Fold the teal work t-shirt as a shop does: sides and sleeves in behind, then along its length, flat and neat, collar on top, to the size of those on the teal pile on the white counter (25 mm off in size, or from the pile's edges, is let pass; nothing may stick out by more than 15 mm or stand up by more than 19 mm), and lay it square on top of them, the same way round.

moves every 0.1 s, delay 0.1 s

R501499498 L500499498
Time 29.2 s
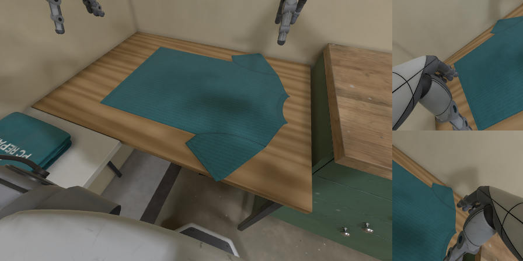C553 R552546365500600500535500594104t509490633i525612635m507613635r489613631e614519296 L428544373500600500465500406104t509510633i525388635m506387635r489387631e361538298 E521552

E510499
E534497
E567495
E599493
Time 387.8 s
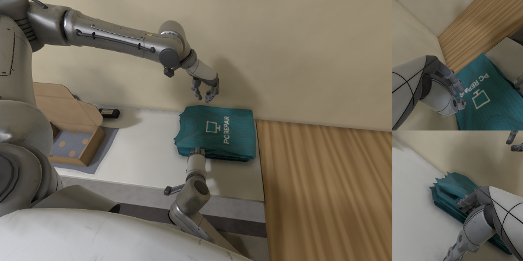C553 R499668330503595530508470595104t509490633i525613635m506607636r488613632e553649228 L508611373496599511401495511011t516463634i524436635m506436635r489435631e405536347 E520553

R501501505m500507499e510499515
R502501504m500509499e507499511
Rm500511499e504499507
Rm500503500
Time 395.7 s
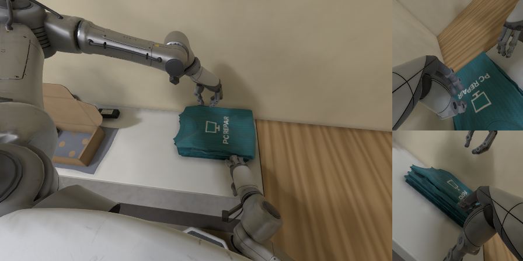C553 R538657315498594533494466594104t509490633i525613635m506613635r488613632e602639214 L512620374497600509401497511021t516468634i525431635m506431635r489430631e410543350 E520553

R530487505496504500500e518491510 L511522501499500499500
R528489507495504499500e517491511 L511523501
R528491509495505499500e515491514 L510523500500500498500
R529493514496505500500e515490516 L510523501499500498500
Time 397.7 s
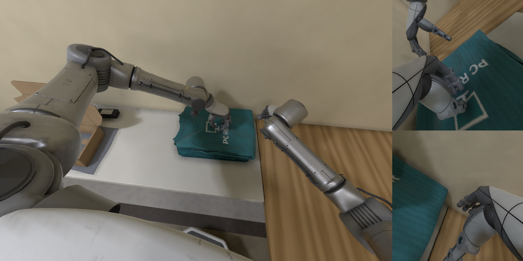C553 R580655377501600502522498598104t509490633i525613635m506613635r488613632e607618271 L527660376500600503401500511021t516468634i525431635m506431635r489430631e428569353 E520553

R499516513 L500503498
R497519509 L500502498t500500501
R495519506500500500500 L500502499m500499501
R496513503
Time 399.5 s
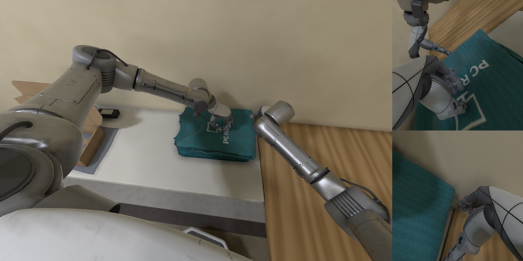C553 R578665384501600502523498597104t509490633i525613635m506613635r488613632e602619274 L529661376500600503401500511022t515469634i525432635m506430636r489430631e431569354 E520553

Lt500498500
hold
Lm500499500
Lt500498500i501496501
hold
Li501495501
Lt500498500
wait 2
Lt500498499
R498499499
R494499501
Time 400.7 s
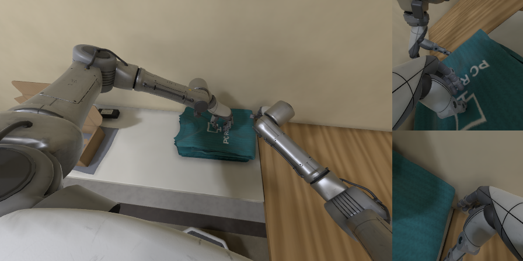C553 R578665384501600502523498597104t509490633i525613635m506613635r488613632e602619274 L529660376500600503401500511022t515468634i525430635m506430635r489430631e431569354 E520553

R491499502 Lm501499500
R490499501
R490498500
R491497500
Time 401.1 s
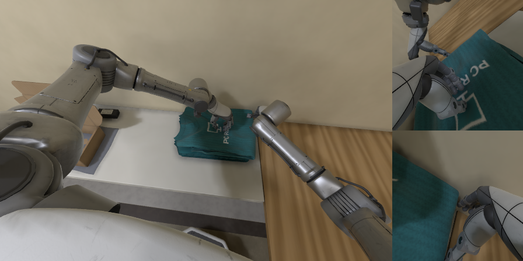C553 R575665384501600501523499597104t509490633i525613635m506613635r488613632e600619276 L529661376500600503401500511022t516468634i525430635m507430635r489430631e431569354 E520553

R492496500 Li500497501
R493496500 Lt500499500m499500500
R494496500
R494497500
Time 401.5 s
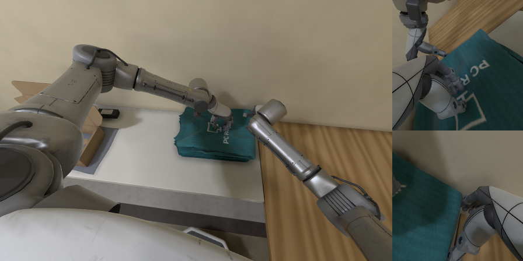C553 R571664385501600502523498597104t509490633i525613635m506613635r488613632e598619277 L529661376500600503401500511021t516468634i525430635m507430635r489430631e431569354 E520553

R495498500
Lt500499500
R499499499
hold
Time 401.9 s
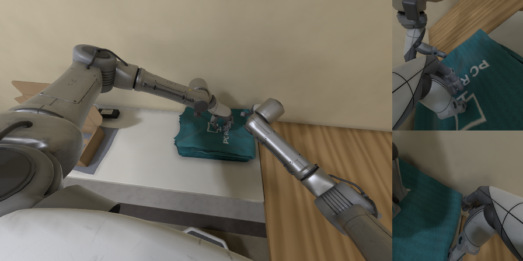C553 R569663385501600502523498597104t509490633i525613635m506613635r488613632e597619278 L530660376500600503401500511022t515468634i525431635m506430635r489430631e431569354 E520553

Lm500500501
R500500499
hold
R501499499
R504499499
R508499498
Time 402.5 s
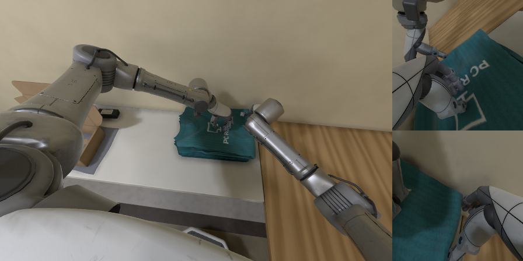C553 R569663385501600502523498597104t509490633i525613635m506613635r488613632e597619277 L530660376500600503401500511021t515468634i525431635m506431636r489430631e431569354 E520553

R512500496
R514500494
R514501489e512500491
R512502484e513502487 Lm500500499
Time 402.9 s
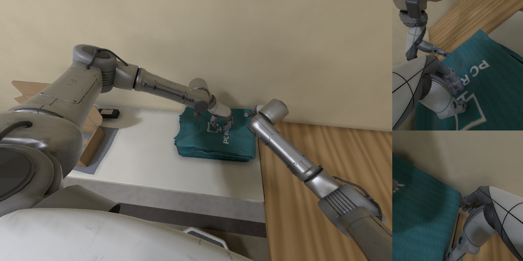C553 R573663384501600502523498597104t509490633i525613635m506613635r488613632e599620276 L530660376500600503401500511021t515468634i525431635m506431636r489430631e431569354 E520553

R507502478e511506483
R502501475e509508481 Li501496501
R499501475e507507483 Lt500499500
R498501479
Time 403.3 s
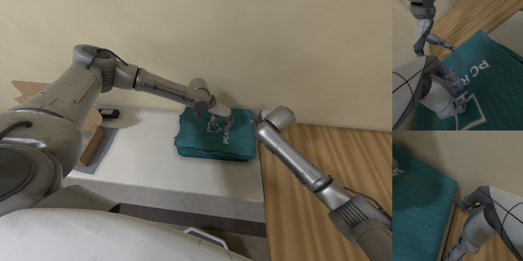C553 R576664376501600502523498597104t509490633i525613635m506613635r488613632e605622268 L529660376500600503401500511021t515468634i525431635m506431635r489430631e431569354 E520553

R498501488
Lm500500501
hold
hold
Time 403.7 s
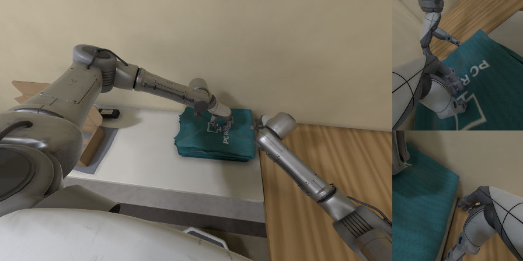C553 R576665370501600502523498597104t509490633i525613635m506613635r488613632e606624264 L529660376500600503401500511021t515468634i525431636m506431635r489430631e431569354 E520553

hold
Lm500499500
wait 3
Li500496500
hold
L501500498
L501498498
L501495498i500497501
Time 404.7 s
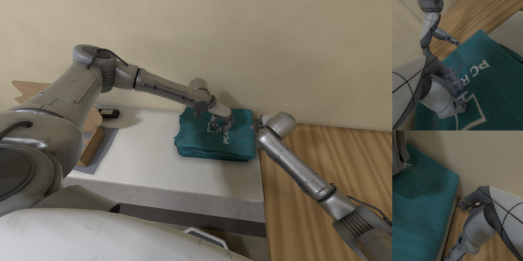C553 R576665371501600502523498597104t509490633i525613635m506613635r488613632e606624264 L529661376500600503401500511022t515468634i525430635m506431635r489430631e431569354 E520553

L501492498
L500489498i500499501
L500486498i500502500
L499483499t500501500i500503500
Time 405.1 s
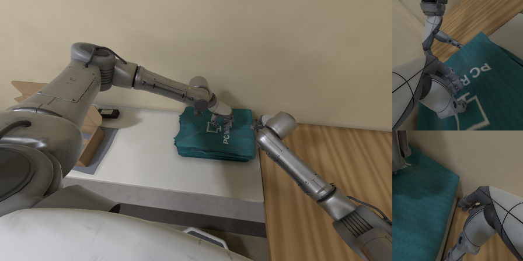C553 R576665370501600502523498597104t509490633i525613635m506613635r488613632e606624264 L530657376500600503401500511023t516468634i525427636m506430635r489430631e430567354 E520553

L497480500501500500500
L495477502502500500500
L493473503502500500500
L491470504502500500500
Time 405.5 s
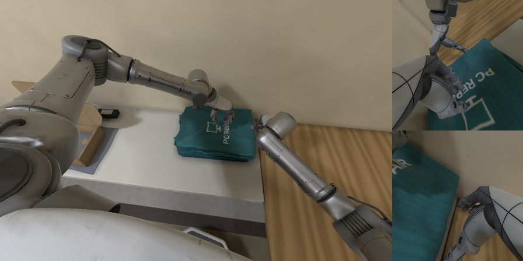C553 R576665370501600502523498597104t509490633i525613635m506613635r488613632e606624264 L528648377500600505401500511022t515468634i525430636m506430635r489430631e426561354 E520553

L490466504503500499500
L489464505504500500500e487475498
L487463506503500501500
L486462507502500501500
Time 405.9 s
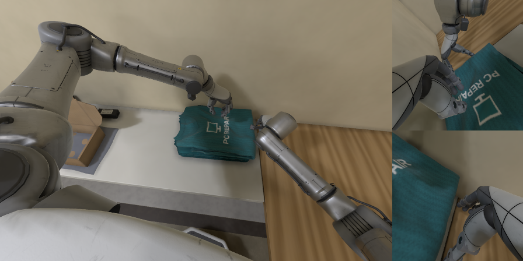C553 R576665370501600501523498597104t509490633i525613635m506613635r488613632e606624264 L523633380501599510401500511022t515469634i525430636m506430635r489430631e420550353 E520553

L486463507503500501500
L485465507503500502500
L485467507502499502500
L486470506502500502500
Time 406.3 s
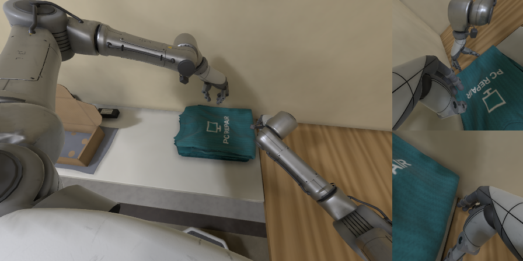C553 R576664370501600502523498597104t509490633i525613635m506613635r488613632e606624264 L517618384499599514401498511022t515469634i525430636m506430635r489430631e413541350 E520553

L488475505502500502500e494484496
L490479505e496487497
L494488502e499494499
hold
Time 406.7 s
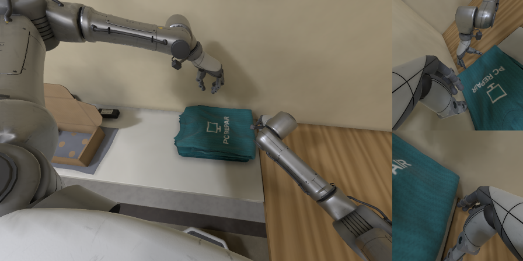C553 R576665370501600501523498597104t509490633i525613635m506613635r488613632e606624264 L512608386497599516401496510022t515469634i525430636m506430635r489430631e410536349 E520553

hold
hold
R503492497501500500500 L497504494t500498500i500504500m500502500r500502500
R506486496 L493509489499500500500i500503500r500504500
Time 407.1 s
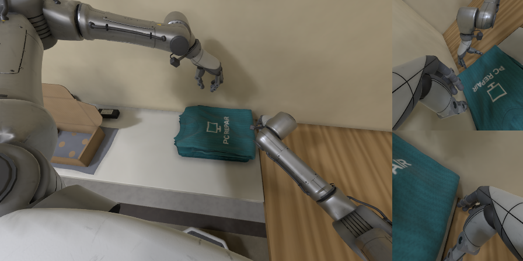C553 R576665370501600502523498597104t509490633i525613635m506613635r488613632e606624263 L512609386497599516401496510022t515469634i525430636m506430635r489430631e410536348 E520553

R509483494501500500500 L490512486t501494498i500505498m500502499r500504500
R509481494501500500500 L490514485498500499500t500499500i500502500m500502500r500501500
R511480493501500499500 L489517484497500499500t500499500i500502500m500501500r500501500
R512480492502500499500 L488518483t500493498i499505499m500502499
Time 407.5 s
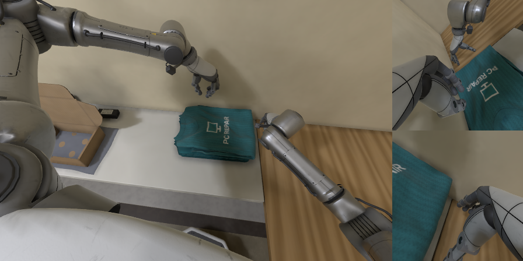C553 R579659369501600503523497597104t509490633i525613635m506613635r488613632e610623262 L508614382498599514401496510014t516464633i525435635m506432635r489434631e406538347 E520553

R513480491502500500500 L487520482498500499500t500501500i500500499m500501500
R515481489502500500500 L487521481497500499500t500499500i500500499
R516480488503501499500 L487523480497500499500t500494498i500503499m500502499
R517480487504501499500 L486524481497500499500t501484495i499509498m500504498e493510496
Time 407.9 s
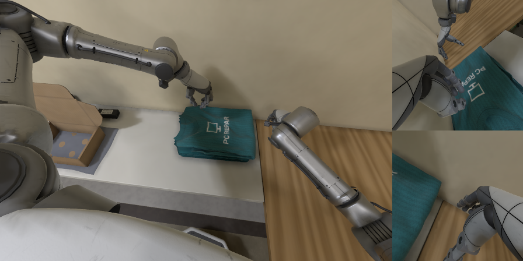C553 R585650366501600506523494597104t509490633i525613635m506613635r488613632e615621259 L503622374499599510401498510012t516464633i525436634m506434635r489434631e401542344 E520553

R519480486504501499500e517493486 L487524482497500499500t501483494i499509497m500505498
R519480485504501499500 L488525482497501499500t498508503i501494502m500499501
R520481484504501499500 L488525482497501500500
R520482483503501499500 L488524483498500500500m500497502
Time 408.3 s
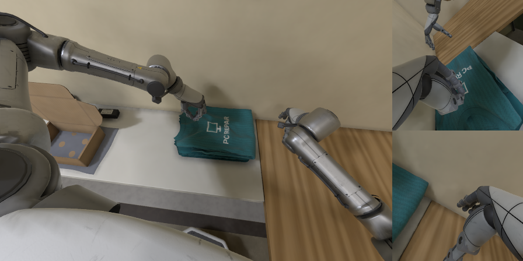C553 R594641359503599513525486596104t509490633i525613635m506613635r488613632e623618250 L496635366501600505401500511003t518457632i525439634m506437634r489434631e395548342 E520553

R520482483503500499500 L489523484498500500500
R520483483504500499500 L489523486498500500500
R520485482504501499500 L491521487498500500500
R520487482503501499500 L492519488498500500500
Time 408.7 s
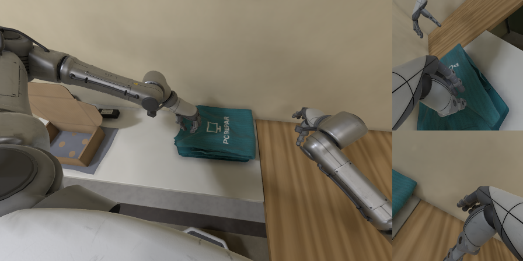C553 R601634354505598518525481595104t509490633i525613635m506613635r488613632e628616243 L492644360500600503401500511013t516464634i525435635m506435635r489434631e393552340 E520553

R520488483503501499500 L493517490
R518489483503501499500 L494516491499500501500
R517491483503501499500 L497515494
R516492485e510491481 L499515496
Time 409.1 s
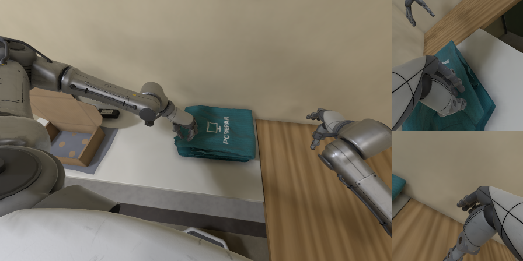C553 R611628346507597523526476593104t509490633i525613635m506613635r488613632e634613231 L489653356500600500401500511013t516464634i525435635m506435635r489434631e392558339 E520553

R515493486502500499500e509491483 L500513498
R513494488502501499500e506494485 L500512498
R507497492 L500510498
R502498497501500500500 L500508499
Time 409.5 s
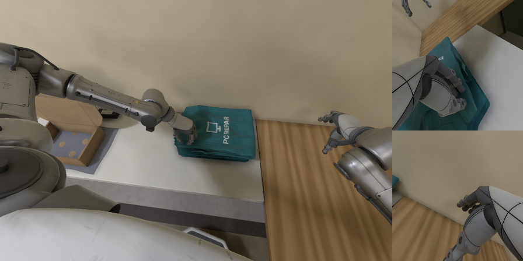C553 R617626341508596526527473592104t509490633i525613635m506613635r488613632e636610225 L488659355500600500401500511013t516464634i525435635m506435635r489434631e393562339 E520553

L499506500
R500500499500500500500 L499504499
L500502497
R499499499 L500501496
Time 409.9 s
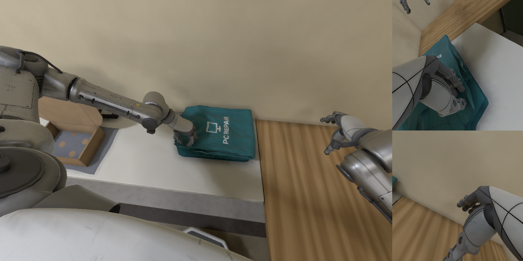C553 R617626341508596527527472592104t509490633i525613635m506613635r488613632e636610224 L489661356500600500401500511013t516464634i525435635m506435635r489434631e393563339 E520553

L499501495i499500500
L499501495
L500501495i500499500
L500501495m501498501
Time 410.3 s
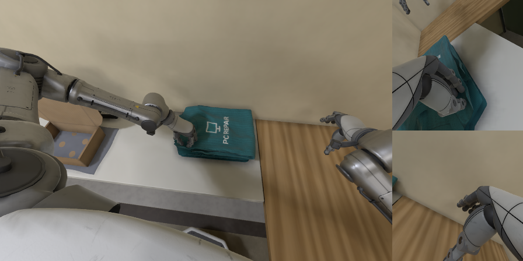C553 R617626341508596526527472592104t509490633i525613635m506613635r488613632e636610224 L489661354500600501401500511012t516464634i524435635m506436635r489434631e393564339 E520553

hold
Lm501497501
hold
Lm500497502
Lm500496502
Li500499501
Lr500499500
Lm500496502
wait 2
Li501499500m500496502
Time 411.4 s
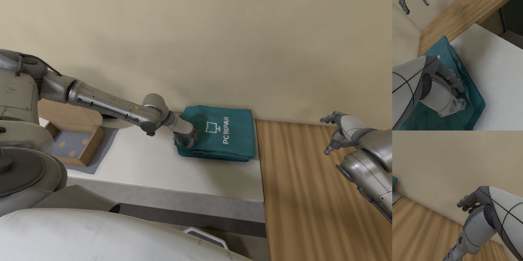C553 R617626341508596526527472592104t509490633i525613635m506613635r488613632e636610224 L489661354500600501401500511013t516464634i525435636m506436635r489434631e392564339 E520553

Lr500500501
Lm500495502
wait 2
L500500497
L501500496
Lr500499500
L501501496i500499500
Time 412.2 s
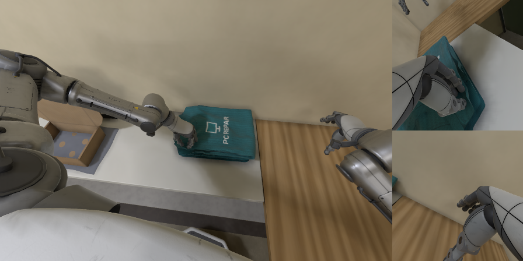C553 R617626341508596526527472592104t509490633i525613635m506613635r488613632e636610224 L489661353500600501401500511013t516464634i525435636m506435635r489434632e392564338 E520553

L501499496
L501496497m501496502r500500499
L501492498
L500489498i499499500m501497501
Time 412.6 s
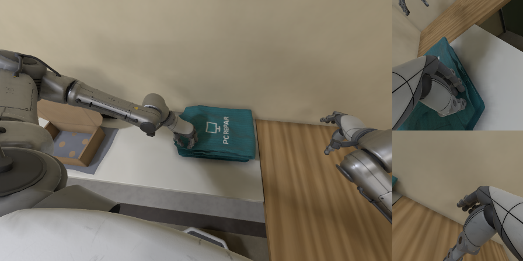C553 R617626341508596526527472592104t509490633i525613635m506613635r488613632e636610224 L489660353500600500401500511015t516464634i525434636m507432637r489434631e392564338 E520553

L500487499i500501500m500499500
R500499499 L500484500i500501500m500502499
L501482501t499504500i500497500m499499498r500496501
L501482501t499507500i500493500m499496499r500492501
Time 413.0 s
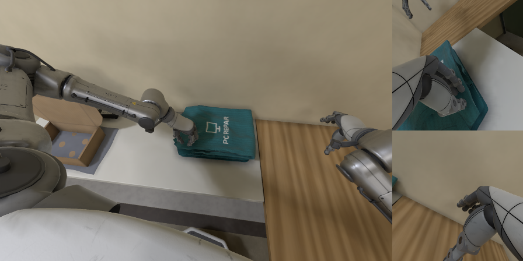C553 R617626341508596526527472592104t509490633i525613635m506613635r488613632e636610224 L489653353500600500401500511016t516465634i525434636m507432636r489433631e391559338 E520553

L502481501501500500500t498510500i500490500m500491499r500490500e501487502
L503478502t498511500i500489500m500490500r500489500e501485502
L503476504t498511500i500489500m500489500r500489500e501483502
L503474504501500500500t498511500i500489500m500489500r500489500e501483501
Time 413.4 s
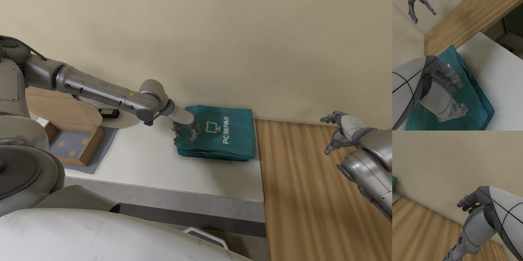C553 R617626341508596527527472592104t509490633i525613635m506613635r488613632e636610224 L490645354500600501401500511037t514476634i525423636m507422635r488422631e391554338 E520553

L504472505t498511500i500489500m500489500r500489500e501483501
L505470507501500500500t498511500i500489500m500489500r500489500e503482502
L505470508502500500500t498511499i500489500m500489500r500489500
L505471509t498511499i500489500m500489500r500489500
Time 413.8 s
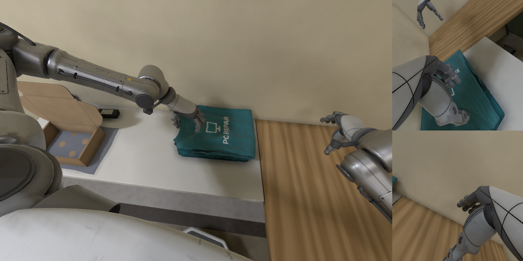C553 R617626341508596526527472592104t509490633i525613635m506613635r488613632e636610224 L492632358500600504401500511069t512491634i525407636m507406635r488405632e391545338 E520553

L505472510502500501500t498511500i500489500m500489500r500490500
L506471511503500502500t498511500i500489500m500490500r500490500
L506473511t498510500i500491500m500490500r500490500
L505474512502500501500t499508499i500492499m500492500r500491500
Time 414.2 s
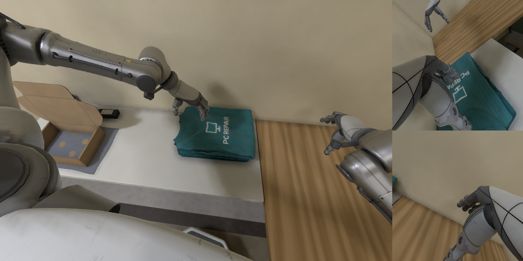C553 R617626341508596526527472592104t509490633i525613635m506613635r488613632e636610224 L495620363498600507401497511097t509506634i525391636m507393636r488392632e392539339 E520553

L505477512502500501500i500496499
L505479512502499501500
L504481511502499501500
L503484509502500501500
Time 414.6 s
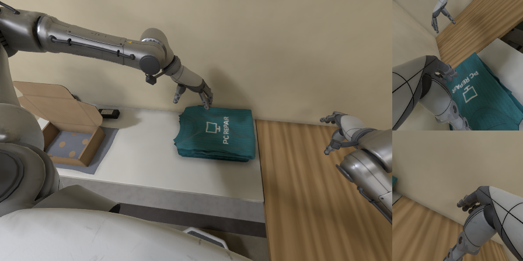C553 R617626341508596526527472592104t509490633i525613635m506613635r488613632e636610224 L497611369497599510401496510104t509510633i525388635m507388636r488387632e394535340 E520553

L502489506
L501495502
hold
hold
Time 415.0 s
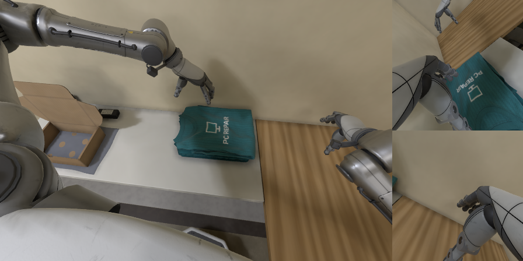C553 R617626341508596526527472592104t509490633i525613635m506613635r488613632e636610224 L497609371496599510401495510104t509510633i525388635m507388636r488387632e395534340 E520553

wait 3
L499499499
hold
hold
L496504492e500499499
L493508486501500500500
L492510482
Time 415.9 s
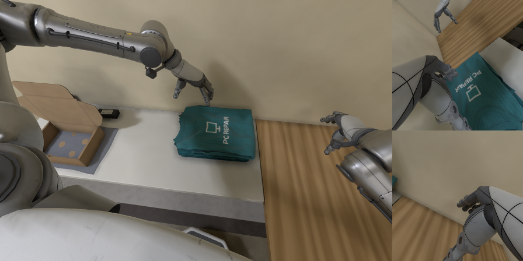C553 R617626341508596526527472592104t509490633i525613635m506613635r488613632e636610224 L496610369496599510401495510104t509510633i525388635m507388636r488387632e394533339 E520553

L491512480501500499500
L490516479501500499500
L491517479501500499500
L491518478501500499500
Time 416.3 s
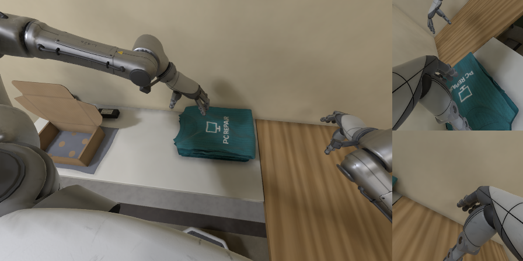C553 R617626341508596527527472592104t509490633i525613635m506613635r488613632e637610224 L492616360497599513401496510104t509510633i525388635m507388636r488387632e389537336 E520553

L490519477502500499500
L490522477502500499500
L490523477
L491525477501501499500
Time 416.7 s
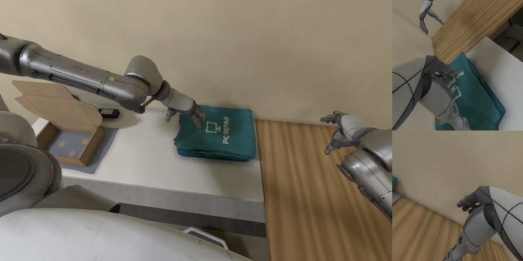C553 R617626341508596527527472592104t509490633i525613635m506613635r488613632e637610225 L488626350498599515401497510104t509510633i525388635m507388636r488387632e383544332 E520553

L491526478502501499500
L492526479502500499500
L492527480
L493528480501500499500
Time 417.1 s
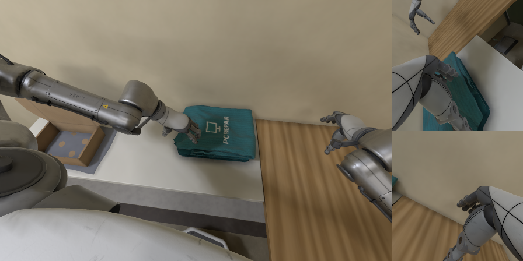C553 R617626341508596526527472592104t509490633i525613635m506613635r488613632e637610225 L485637342499599517401498510104t509510633i525388635m507388636r488387632e379554328 E520553

L493528481501500498500
L494528483501500498500
L494528485
L496528488501500500500
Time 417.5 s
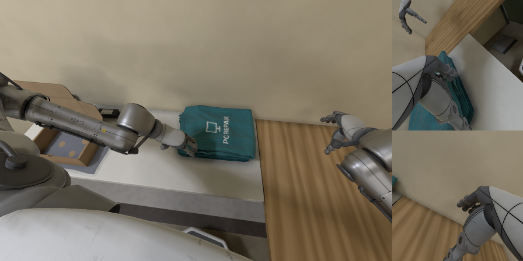C553 R617626341508596526527472592104t509490633i525613635m506613635r488613632e637610225 L482650335501598518401499510104t509510633i525388635m507388636r488387632e376566323 E520553

L498526491502501499500
L498524496
L499522499
L500520501
